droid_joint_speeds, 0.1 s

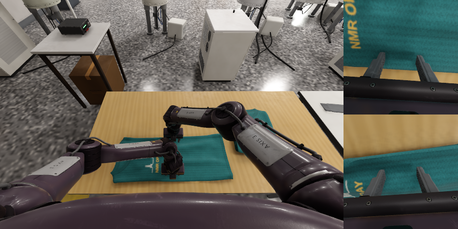R joints 67 -7 -127 42 -50 7 -31, 494 -8 37, -1 1 -100, 0 -100 -1, 60. L joints 42 13 -94 79 -63 -43 148, 300 -4 31, 0 1 -100, 1 -100 -1, 60. Torso joints 930. Base. Head 0 54. Camera 129 1 831, 58 0 -81, 0 -100 0

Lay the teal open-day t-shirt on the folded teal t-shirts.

[-0.04, -0.06, 0.01, -0.09, -0.01, 0.01, -0.07, 0.45, -0.03, -0.04, 0.02, -0.02, -0.03, -0.03, 0.09, 0.46, -0.003, 0.000, 0.000, 0.00, 0.00, 0.00]
